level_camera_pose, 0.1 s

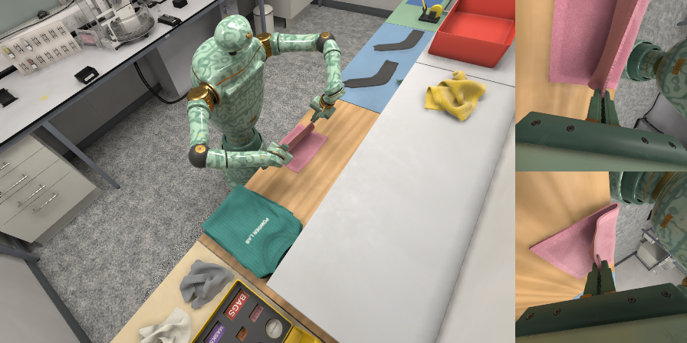R 7 948 755, 17 68 71, -75 -38 55, 3. L 168 943 932, -35 92 15, -74 -38 55, 3. Base. Camera 1054, -10 82 56, 99 12 0
R502737439517568571425462555003 L542736483465592515426462555003 B500500500

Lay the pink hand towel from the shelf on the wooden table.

R505742435515568572427459554000 L546741480462591517427459555000
